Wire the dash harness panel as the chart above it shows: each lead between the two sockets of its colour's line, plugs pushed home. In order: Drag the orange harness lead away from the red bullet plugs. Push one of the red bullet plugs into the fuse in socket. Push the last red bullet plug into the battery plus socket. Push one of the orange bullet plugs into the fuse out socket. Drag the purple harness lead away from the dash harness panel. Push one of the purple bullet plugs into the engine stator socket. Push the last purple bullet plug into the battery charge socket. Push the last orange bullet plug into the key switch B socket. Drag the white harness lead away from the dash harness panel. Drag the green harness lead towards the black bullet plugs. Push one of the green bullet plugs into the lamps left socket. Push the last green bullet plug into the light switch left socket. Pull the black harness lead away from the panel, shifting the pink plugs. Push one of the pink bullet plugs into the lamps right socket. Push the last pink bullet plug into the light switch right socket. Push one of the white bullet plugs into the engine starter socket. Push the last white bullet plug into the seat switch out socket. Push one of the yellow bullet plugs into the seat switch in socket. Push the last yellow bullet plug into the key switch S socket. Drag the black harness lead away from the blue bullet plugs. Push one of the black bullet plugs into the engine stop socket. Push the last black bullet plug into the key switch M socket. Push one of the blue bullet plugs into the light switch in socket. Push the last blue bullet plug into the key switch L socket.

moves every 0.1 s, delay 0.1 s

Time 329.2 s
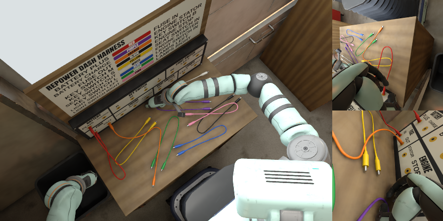C572 R485768338498599517400500490006t515526590i515553591m505537562e582719341 L424727261442576528419450468010t515477590i515444591m505464562e439670173

Ri500496501
Rt500501500i500496501
Rt500502500i501496501
Rt500503500i501496500
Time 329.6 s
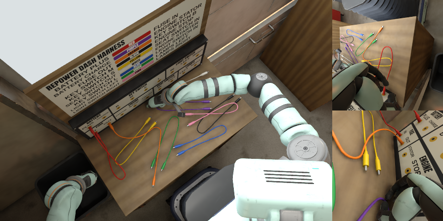C572 R485768338498599517400500490002t515528590i515548591m505536562e582719341 L424726261442576528420450468010t515477590i515444591m505464562e439669173

Rt500504500i501496500
Rt500504500i500497500
Rt500504500i500496500
Rt500504500
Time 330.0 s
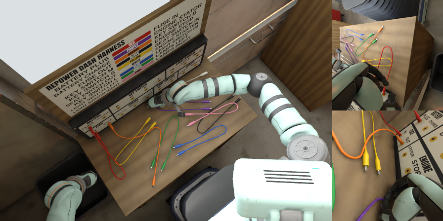C572 R485768338498599517400500490000t515531590i516544591m505536562e582719341 L424726261442576528420450468010t515477590i515444591m505464562e439669173

Rt500502500i500500501
Rt500503498i500497498
Rt501506497i501495497m500500498
Rt501508496i501493496m500500497
Rt501508496
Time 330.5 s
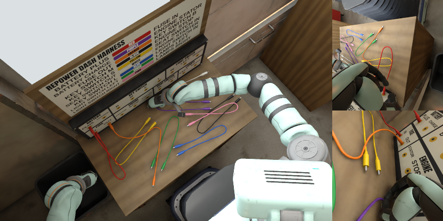C572 R485768338498599517400500490000t515532591i516544591m505537561e582719341 L424726261442576528420450468010t515477590i515444591m505464562e439670173

Rm500500497
Rm500500497
hold
Rm500500497
R502499500
R502496500m500500498
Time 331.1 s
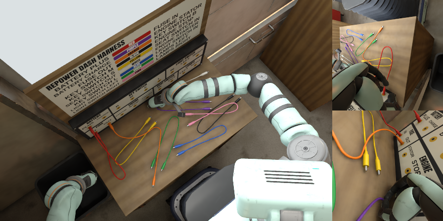C572 R485768338498599517400500490000t515532591i516544591m505537556e582719341 L424726261442576528420450468010t515477590i515444591m505464562e439670173

R503491500501500500500m500500498
R504486500
R506481500501500500500t501506497i501495497m500501498
R508477500502500500500t501504498i501497498m500501499
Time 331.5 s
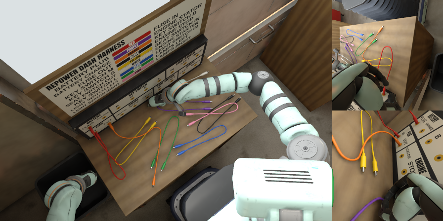C572 R485765339498598518400500490000t515532591i516543592m506537554e582717342 L424727262442576528419450468010t515477590i515444591m505464562e439669173

R509473500503500500500m500501500
R512470501504500500500t500504498m500500502
R514466501504500500500i500496498
R517463501505500500500t500505497i500495497m500500501
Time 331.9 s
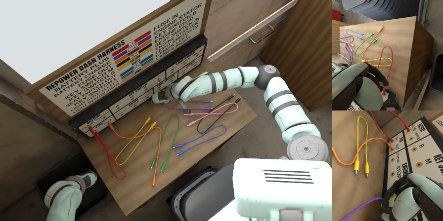C572 R489754339498597523400500490000t515532591i516544592m506538554e586711345 L424726261442576528419450468010t515477590i515444591m505464562e439669173

R518460501506500501500t501506497m500500499
R519459501507500501500t501507496i501494496
R519458501507500500500i501493496m500500498
R518458501508500500500t501508496
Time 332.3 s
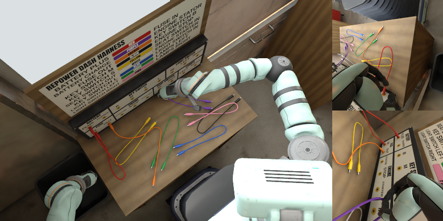C572 R497735340497594533400500491000t515532591i516544592m506538554e592701348 L424726262442576528419450468010t515477590i515444591m505464562e439669173

R516458500508500500500
R514459500508500500500
R511461500507500500500
R509464500507500500500t501507496i501494496
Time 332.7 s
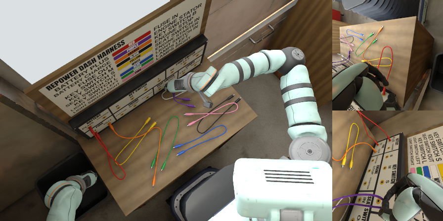C572 R504718341496590544400500490000t515532591i516544592m506538553e597689349 L424726262442576528420450468010t515477590i515444591m505464562e439669173

R507468501506500500500t501506497i501494497
R505472500505500500500t501504498i501496498
R504476500504500500500m500500501
R503481500503500500500m500500502
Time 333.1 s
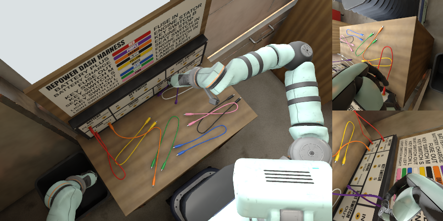C572 R506706341496586551400501490000t515532591i516544592m506538553e598680349 L424726262442576528420450468010t515477590i515444591m505464562e439669173

R502486499
R501489499501500501500m500500502
R501493499501500501500
hold
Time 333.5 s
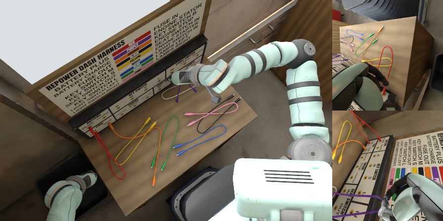C572 R506699341495584554400500490000t515532591i516544592m506537555e598676348 L424726262442576528420450468010t515477590i515444591m505464562e439669173

hold
Rt500504498
hold
hold
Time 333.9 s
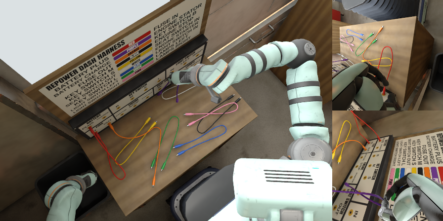C572 R506699341495584554400500490000t515532591i516544592m506538555e598676348 L424726262442576528420450468010t515477590i515444591m505464562e439669173

R502498500
R503499500
hold
hold
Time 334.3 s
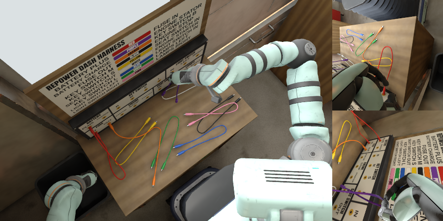C572 R507699341495584554400500490000t515532591i516544592m506538555e598676348 L424726262442576528420450468010t515477590i515444591m505464562e439669173

hold
hold
hold
hold
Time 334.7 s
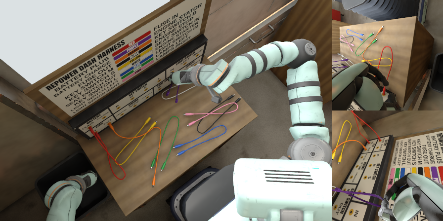C572 R507699341495584554400500490000t515532591i516544592m506538555e598676348 L424726262442576528420450468010t515477590i515444591m505464562e439669173

hold
hold
hold
hold
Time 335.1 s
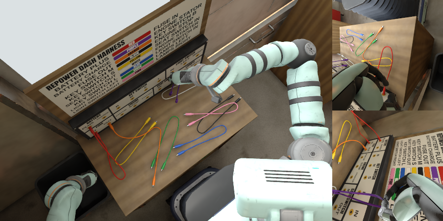C572 R507699341495584554400500490000t515532591i516544592m506538555e598676348 L424726262442576528420450468010t515477590i515444591m505464562e439669173

hold
hold
hold
hold
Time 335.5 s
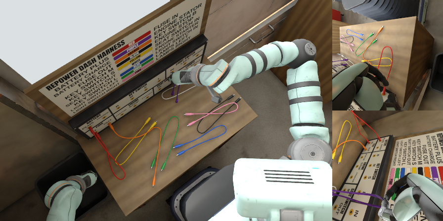C572 R507699341495584554400500490000t515532591i516544592m506538555e598676348 L424726262442576528420450468010t515477590i515444591m505464562e439669173

hold
hold
hold
hold
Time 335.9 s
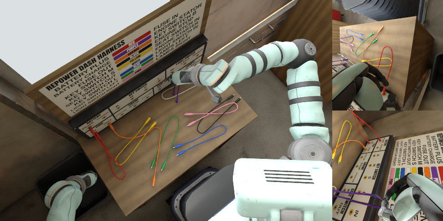C572 R507699341495584554400500490000t515532591i516544592m506538555e598676348 L424726262442576528420450468010t515477590i515444591m505464562e439669173

hold
hold
hold
hold
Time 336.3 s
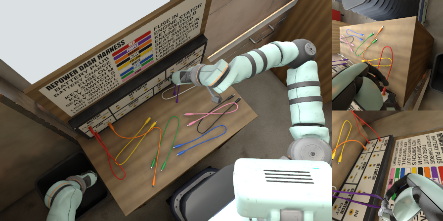C572 R507699341495584554400500490000t515532591i516544592m506538555e598676348 L424726262442576528420450468010t515477590i515444591m505464562e439669173

hold
hold
hold
R500498500500499499500
R499498500499497498500
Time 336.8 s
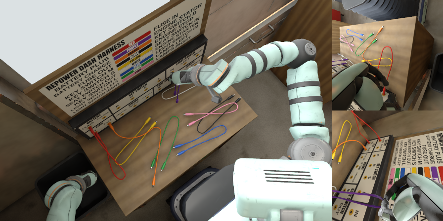C572 R507699341495584554400501490000t515532591i516544592m506538555e598676348 L424726262442576528420450468010t515477590i515444591m505464562e439669173

R498498499499495498500
R497499499498493498500
R495499500498491496500
R494499500497489495500
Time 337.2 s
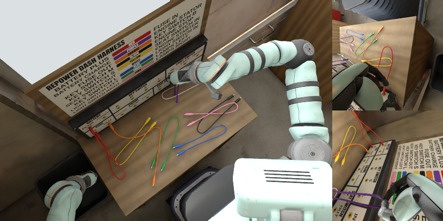C572 R505699341494585552402503483000t515532591i516544592m506538555e597677348 L424726262442576528420450468010t515477590i515444591m505464562e439669173

R492500499497487495500
R490502497497485495500t501505497i501495497
R488505494496485494500t501506497m500500499
R487507491496486494500t501507496i501494496m500500498
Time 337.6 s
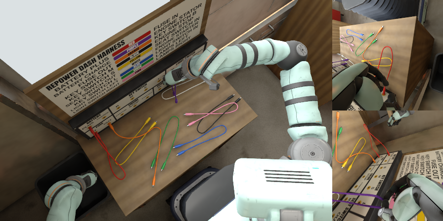C572 R500700340491588546409511461000t515532591i517544592m506538555e593678348 L424726262442576528420450468010t515477590i515444591m505464562e439669173

R486510486495487495500i500493496
R485513481494489495500t500508495i500493495
R484516477494492496500t500507496i500494496m500500499
R484518472494494497500t500505497i500496497
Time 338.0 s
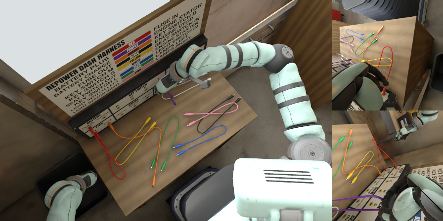C572 R493706333491593537419515444000t515532591i517543592m506538553e584682347 L424726262442576528420450468010t515477590i515444591m505464562e439669173

R484521467493496497500t500504498i500496498m500500501
R484524464492499498500
R484526462491501498500m500500502
R485527461490502498500t500505497
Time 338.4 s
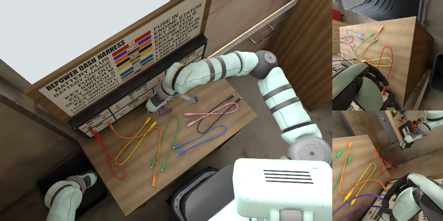C572 R485717318495596526422512439000t515532591i516544592m506537554e573687345 L424727261442576528420450468010t515477590i515444591m505464562e439669173

R486529462490502498500i500495497m499500500
R486531464491502499500t500506496i500494496m500500499
R487534466491502499500t501507496m500500498
R489535468490502498500t501508496i501493496
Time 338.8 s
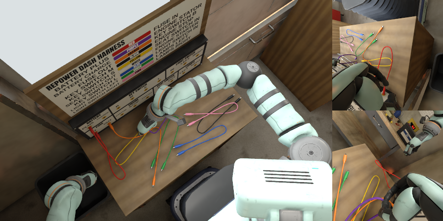C572 R478731301499599512420506440000t515532591i516543592m505537554e564695340 L424727261442576528420450468010t515477590i515444591m505464562e439669173

R491537473490502498500
R492537476490502499500
R493536480491502499500
R494534484492502499500i502493495
